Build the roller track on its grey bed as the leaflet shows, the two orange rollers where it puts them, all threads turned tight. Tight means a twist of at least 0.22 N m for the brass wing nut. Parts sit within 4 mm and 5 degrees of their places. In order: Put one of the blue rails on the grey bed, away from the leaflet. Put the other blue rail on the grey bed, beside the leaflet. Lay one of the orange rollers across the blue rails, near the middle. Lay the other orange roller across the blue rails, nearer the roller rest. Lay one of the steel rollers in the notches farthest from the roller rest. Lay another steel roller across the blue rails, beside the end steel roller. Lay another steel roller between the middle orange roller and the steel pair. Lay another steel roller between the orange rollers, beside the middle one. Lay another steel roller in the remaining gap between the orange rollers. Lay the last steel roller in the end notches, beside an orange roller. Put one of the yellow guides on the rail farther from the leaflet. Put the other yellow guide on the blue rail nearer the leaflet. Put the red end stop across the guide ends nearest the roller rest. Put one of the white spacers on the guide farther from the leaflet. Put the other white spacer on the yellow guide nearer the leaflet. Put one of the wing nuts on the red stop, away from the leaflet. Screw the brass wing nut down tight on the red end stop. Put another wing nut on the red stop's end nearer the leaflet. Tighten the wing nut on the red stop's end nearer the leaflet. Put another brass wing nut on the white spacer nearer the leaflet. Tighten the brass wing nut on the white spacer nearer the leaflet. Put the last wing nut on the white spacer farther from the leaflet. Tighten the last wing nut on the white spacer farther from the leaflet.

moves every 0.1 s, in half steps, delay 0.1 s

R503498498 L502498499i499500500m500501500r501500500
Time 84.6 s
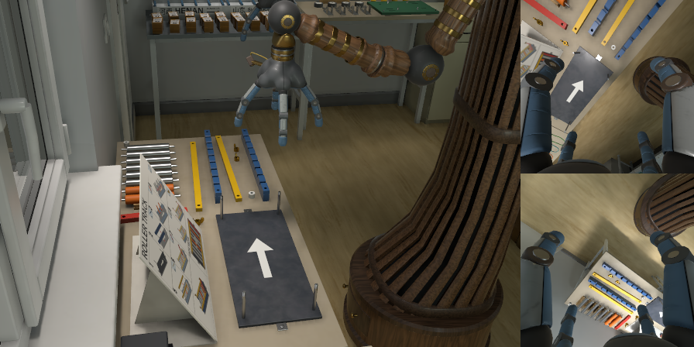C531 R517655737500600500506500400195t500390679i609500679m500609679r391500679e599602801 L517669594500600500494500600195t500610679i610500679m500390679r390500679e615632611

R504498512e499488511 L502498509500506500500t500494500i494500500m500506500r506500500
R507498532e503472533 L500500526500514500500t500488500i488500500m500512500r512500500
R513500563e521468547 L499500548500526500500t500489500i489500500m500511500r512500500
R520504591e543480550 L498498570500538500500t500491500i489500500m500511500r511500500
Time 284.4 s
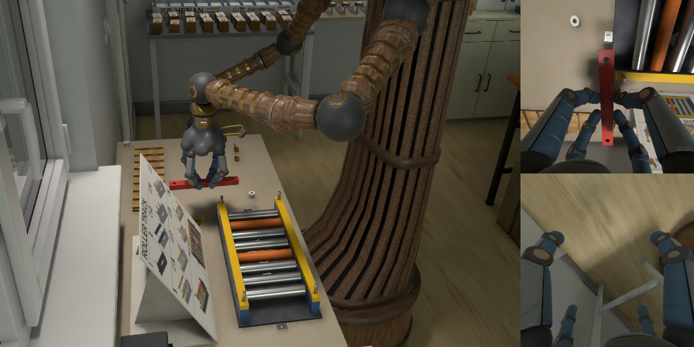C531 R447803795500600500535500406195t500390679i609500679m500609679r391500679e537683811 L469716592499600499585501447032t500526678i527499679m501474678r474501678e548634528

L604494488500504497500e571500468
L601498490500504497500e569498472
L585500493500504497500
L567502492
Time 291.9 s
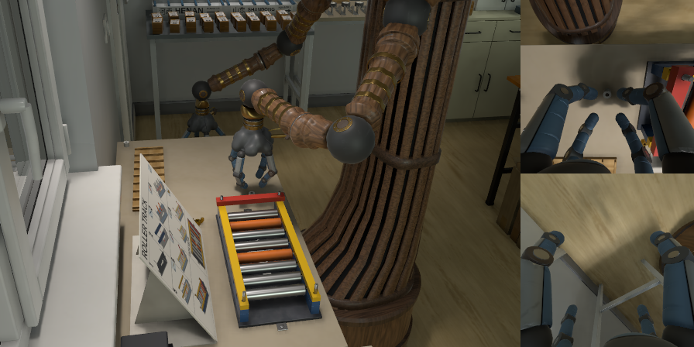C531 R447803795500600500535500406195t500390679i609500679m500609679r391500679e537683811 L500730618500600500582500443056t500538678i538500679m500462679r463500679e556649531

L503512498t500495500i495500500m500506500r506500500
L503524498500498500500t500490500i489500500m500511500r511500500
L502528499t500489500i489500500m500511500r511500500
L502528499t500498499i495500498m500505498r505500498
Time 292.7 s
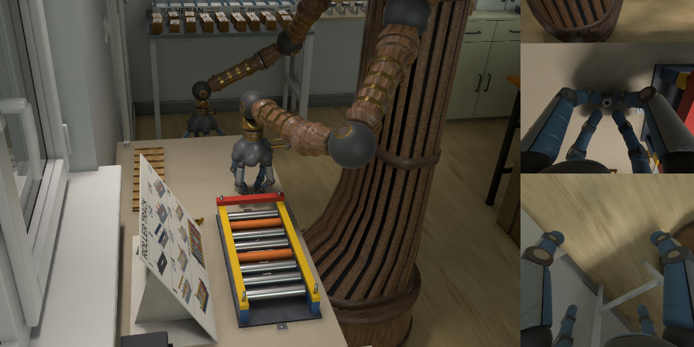C531 R447803795500600500535500406195t500390679i609500679m500609679r391500679e537683811 L500739618500600500582500443035t500528679i527500678m500473678r474500678e557653532

L502514499t500499500i500500501m500501500r501500500
L502512499t500497498i496500498m500504498r504500498
L502508499t500499500i499500500m500500501r499500500
Lt500497499i495500498m500504498r504500498
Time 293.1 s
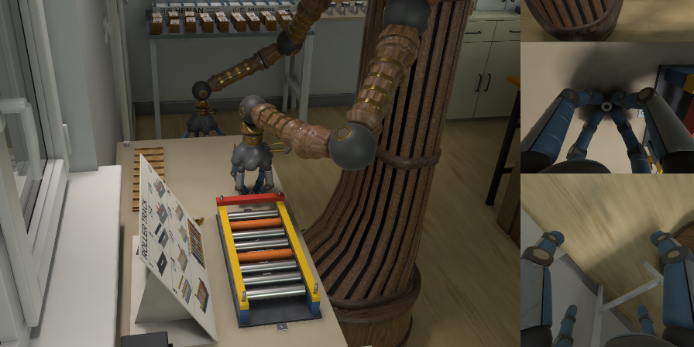C531 R447803795500600500535500406195t500390679i609500679m500609679r391500679e537683811 L500743618500600500582500443026t500524677i523500677m500478677r478500676e558655533

Lt500495498i492500497m500507497r507500497
Lt500502502i503500502m500497502r496500503
Lt500502502i503500503m500496503r496500503
Lt500500502i506500503m500499503r493500503
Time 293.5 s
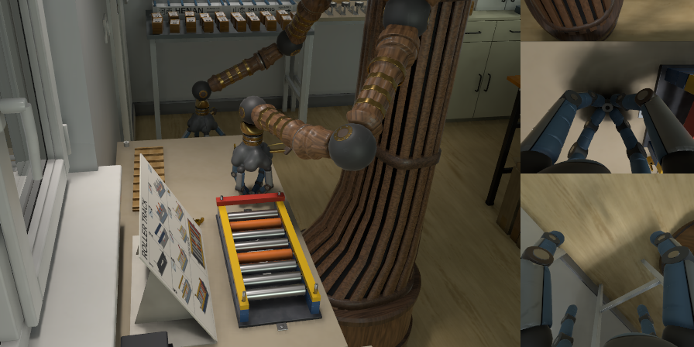C531 R447803795500600500535500406195t500390679i609500679m500609679r391500679e537683811 L500743618500600500582500443024t500523678i521500677m500479677r479500677e558655533

Lt500496501m500503501r497500501
Lt500496500m500504500
Lt500495500m500505500
Lt500495500m500505500
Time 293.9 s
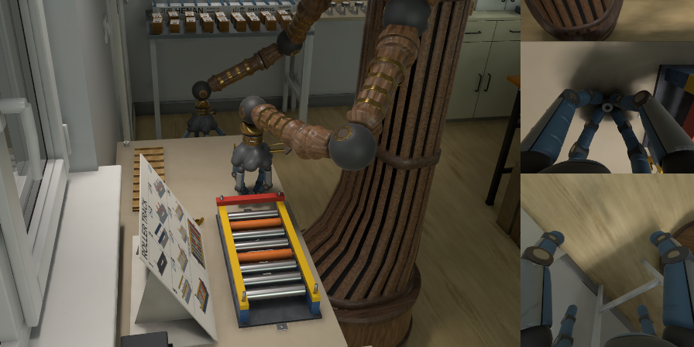C531 R447803795500600500535500406195t500390679i609500679m500609679r391500679e537683811 L500743618500600500582500443020t500520679i525500679m500480679r475500679e558655533

Lt500495500m500505500
Lt500499499i498500499m500503498r502500499
Lt500496497i493500497m500507495r507500497
Li492500497m500508495r508500497
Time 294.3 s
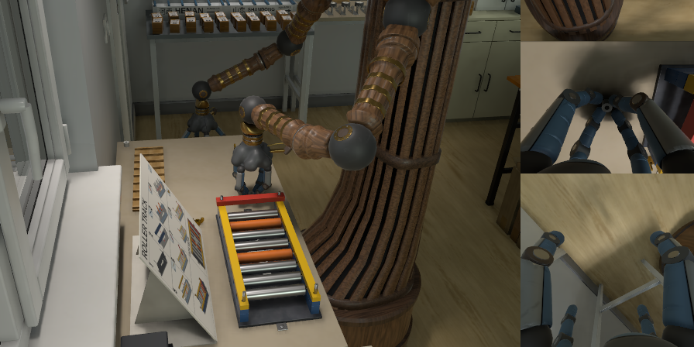C531 R447803795500600500535500406195t500390679i609500679m500609679r391500679e537683811 L500743618500600500582500443016t500518679i524500678m500482679r475500678e558655533

Lt500494497
L504498499
hold
L502498499
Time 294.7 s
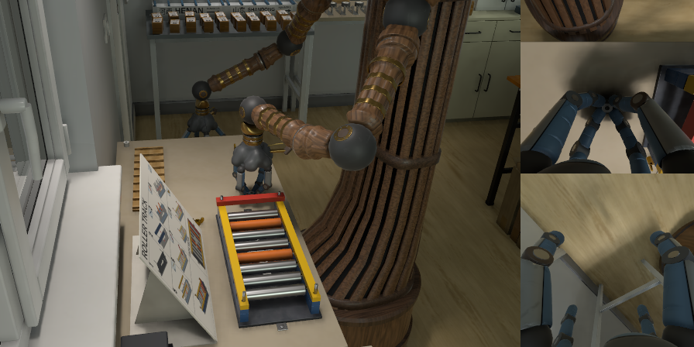C531 R447803795500600500535500406195t500390679i609500679m500609679r391500679e537683811 L500743618500600500582500443014t500517679i518500676m500483678r482500676e558655533

L502494499
L505478494e498482491
L509458483
L516436468
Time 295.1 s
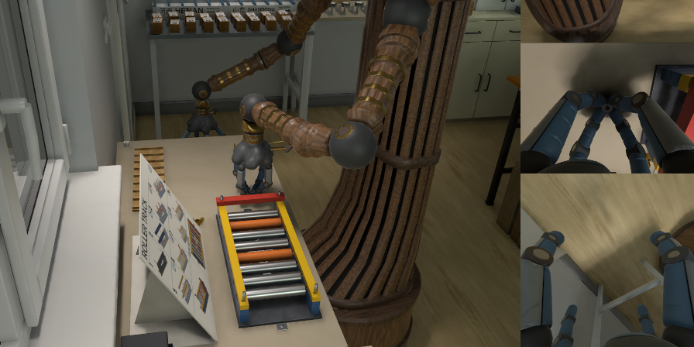C531 R447803795500600500535500406195t500390679i609500679m500609679r391500679e537683811 L501738617500600500582500443014t500517679i518500676m500483678r482500676e558651531

L523422455
L526420439
L529428427
L531444416e571440455
